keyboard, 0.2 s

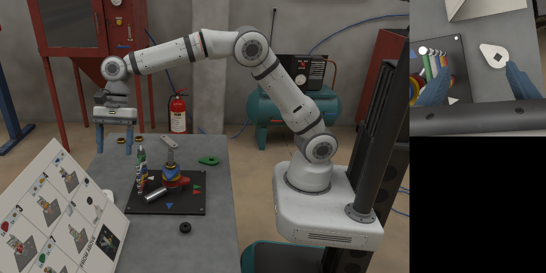R -251 454 749, -4 92 -39, -99 0 10, 72. Camera 1434, 1 48 88, 100 -1 0

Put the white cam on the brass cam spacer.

> a22 f31 s1 q13
